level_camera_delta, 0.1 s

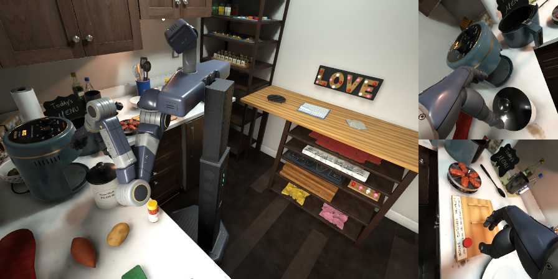R -267 661 1454, 0 100 0, -99 0 -14, 36, tips 15 21 125, 24 72 126, 6 73 126, -10 40 66, -22 39 60. L -431 536 690, 0 100 0, 93 0 -37, 96, tips 15 12 123, 21 -106 124, 4 -106 125, -13 -107 122, -28 -104 102. Base. Camera 818, 3 56 83, 100 -5 0

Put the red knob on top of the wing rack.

R501526500500500500509t500495500i500505500m500504500r500500499l500500500 L500500500500500500500 B500500500
